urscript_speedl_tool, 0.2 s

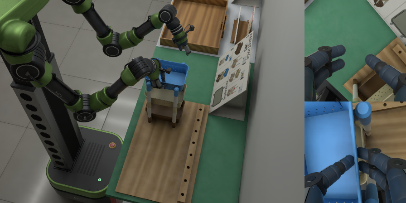R 33 1289 1022, 36 93 5, -26 15 -95, 1, tips 0 -9 145, 12 9 146, -12 9 147. L 150 1333 1273, 26 95 14, 47 0 -88, 29, tips 0 24 146, 12 -22 146, -12 -23 146. Base. Camera 2483, -1 81 58, 100 1 0

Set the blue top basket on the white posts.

speedl(in_tool([0.000, 0.000, 0.000, 0.00, 0.00, 0.00]), a=5) # right
rq_move(240) # right
set_thumb([0.000, -0.025, 0.000]) # right
set_index([0.000, 0.021, 0.000]) # right
set_middle([0.000, 0.021, 0.000]) # right
speedl(in_tool([0.000, 0.000, 0.000, 0.00, 0.00, 0.00]), a=5) # left
rq_move(197) # left
set_thumb([0.000, 0.000, 0.000]) # left
set_index([0.000, 0.000, 0.000]) # left
set_middle([0.000, 0.000, 0.000]) # left
set_base([0.000, 0.000, 0.00])
